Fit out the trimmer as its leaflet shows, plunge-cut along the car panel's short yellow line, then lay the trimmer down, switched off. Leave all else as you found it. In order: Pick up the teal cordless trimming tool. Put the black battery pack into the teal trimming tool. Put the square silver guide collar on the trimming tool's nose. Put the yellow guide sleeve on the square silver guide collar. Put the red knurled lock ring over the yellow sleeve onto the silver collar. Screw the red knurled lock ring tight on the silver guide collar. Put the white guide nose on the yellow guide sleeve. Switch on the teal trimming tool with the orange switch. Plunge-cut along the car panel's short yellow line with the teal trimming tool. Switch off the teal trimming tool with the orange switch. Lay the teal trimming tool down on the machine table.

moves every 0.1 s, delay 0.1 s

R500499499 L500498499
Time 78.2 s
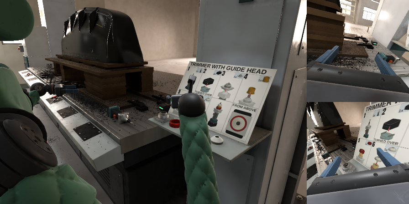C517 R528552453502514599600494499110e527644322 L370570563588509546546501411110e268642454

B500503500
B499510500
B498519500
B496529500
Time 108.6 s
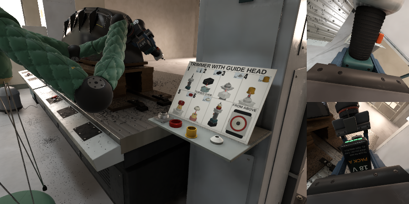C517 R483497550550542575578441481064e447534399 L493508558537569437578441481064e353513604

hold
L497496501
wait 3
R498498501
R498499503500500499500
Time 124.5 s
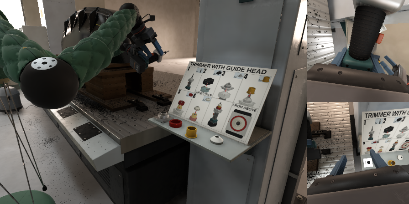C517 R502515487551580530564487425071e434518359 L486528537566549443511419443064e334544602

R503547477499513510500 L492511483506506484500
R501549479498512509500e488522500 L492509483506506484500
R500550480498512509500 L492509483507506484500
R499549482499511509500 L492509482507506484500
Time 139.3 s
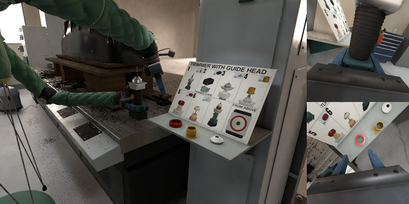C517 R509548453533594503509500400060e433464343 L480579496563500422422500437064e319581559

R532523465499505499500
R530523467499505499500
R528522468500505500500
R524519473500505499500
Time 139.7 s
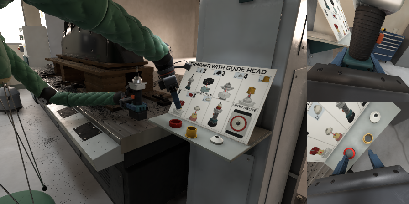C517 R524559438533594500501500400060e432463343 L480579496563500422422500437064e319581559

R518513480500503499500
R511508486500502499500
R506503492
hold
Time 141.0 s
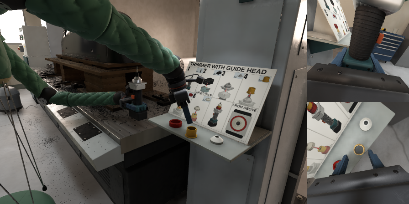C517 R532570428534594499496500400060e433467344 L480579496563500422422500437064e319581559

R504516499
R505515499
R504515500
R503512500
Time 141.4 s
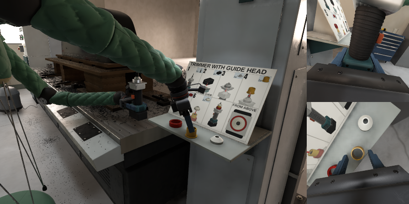C517 R535579427533594499495500400060e434475345 L480579496563500422422500437064e319581559

R502508500
R500503499
hold
R499497499
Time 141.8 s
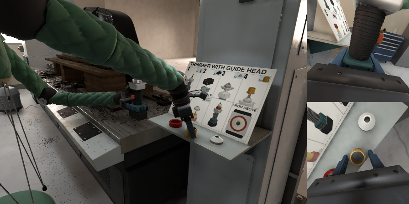C517 R536583427534594499495500400060e434478346 L480579496563500422422500437064e319581559

R499497500500501500460
R499497500500501500460
R498497500500500499460
R498497500500500499460
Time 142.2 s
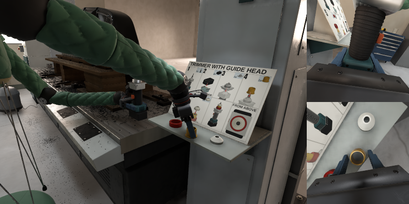C517 R536583427533594498495500400048e434479346 L480579496563500422422500437064e319581559

R498497499500500500490
R499497499500500500490
R499497500500500500490
hold
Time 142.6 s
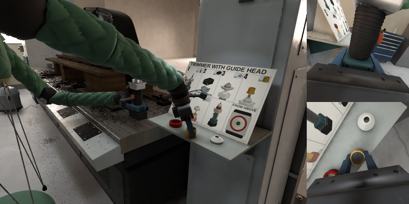C517 R536583427534594498495500400038e434478346 L480579496563500422422500437064e319581559

hold
hold
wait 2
R497490499
R496482498
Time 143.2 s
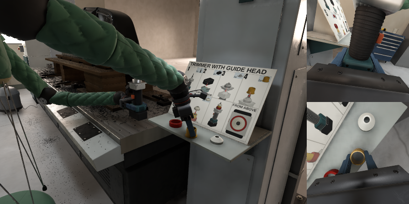C517 R536582427533594498495500400038e434478346 L480579496563500422422500437064e319581559

R493472499500499499500
R489464502
R484458510500497500500
R480457519500495501500
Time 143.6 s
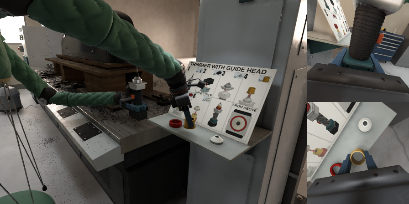C517 R533570427534594499496500400038e433468344 L480579496563500422422500437064e319581559

R476459528500494501500
R473463534500493500500
R472466536500493500500
R472465538500493500500
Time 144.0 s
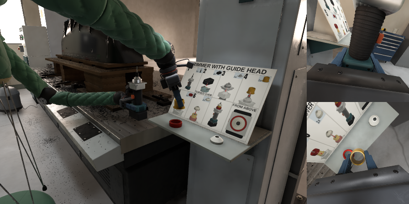C517 R523554440534594502505500400038e432460343 L480579497563500422422500437064e319581559

R472466538500493501500
R472465537500492500500
R471465537500492500500
R472466537500493500500
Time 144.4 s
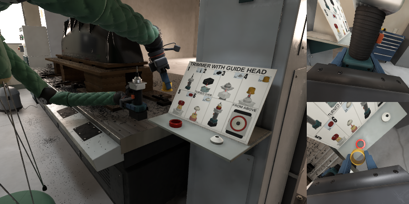C517 R511540456533594505517500401038e433463343 L480579496563500422422500437064e319581559

R472467537500493501500
R472466537500492500500
R472466537500492500500e516545524
R472468537500493500500e518544529
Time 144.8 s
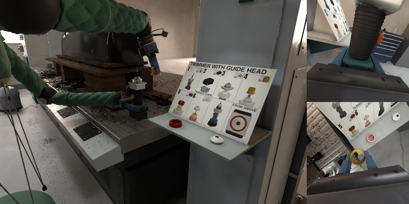C517 R500526472532594509528500404038e436477348 L480579496563500422422500437064e319581559

R470471540500493500500
R468479541500493500500
R466488542500494501500
R467495541500495500500
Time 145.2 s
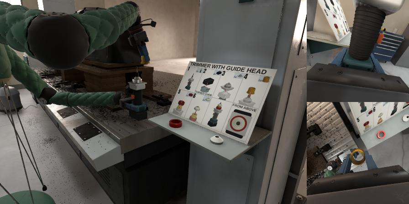C517 R487516489531594512538500407038e444494361 L480579496563500422422500437064e319581559

R474502532500496500500
R480507522500497500500
R488512511
R494516504501499500500
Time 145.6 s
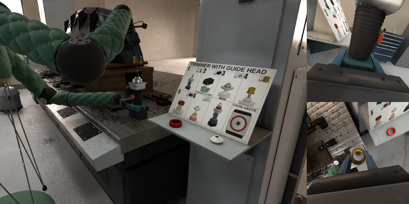C517 R477519501530594513542499409038e449506375 L480579496563500422422500437064e319580559

R498518500
R498519499
R498519500
R498518500
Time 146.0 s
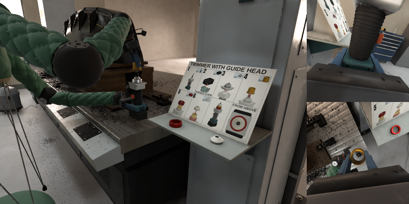C517 R477527502530594514543500410038e448508374 L480579496563500422422500437064e319581559

R498515500
R498512500
R498506500
hold
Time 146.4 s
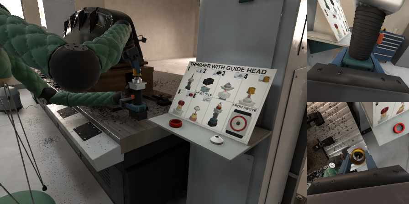C517 R477534502530594514543500410038e446509372 L480579496563500422422500437064e319581559

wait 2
R499499501
R499500501499500500500
R499501501
R498501501
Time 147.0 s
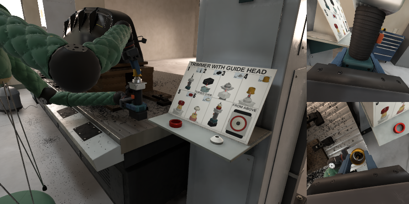C517 R477535502530594514543500410038e446510373 L480579496563500422422500437064e319580559

R498502500
R498503499
R498504499
R498504500
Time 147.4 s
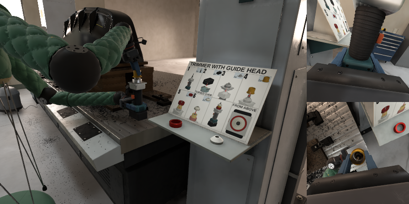C517 R477536502530595514543500410038e446510373 L480579496563500422422500437064e319580559

R498504501
R498502500
R498501500
R499500500
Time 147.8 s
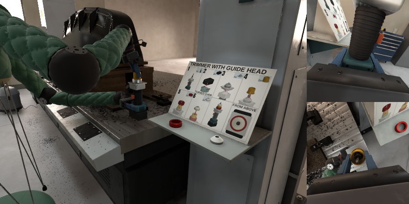C517 R477539502530595514543500410038e446511372 L480579496563500422422500437064e319581559

R498498500 L498496500
hold
hold
hold
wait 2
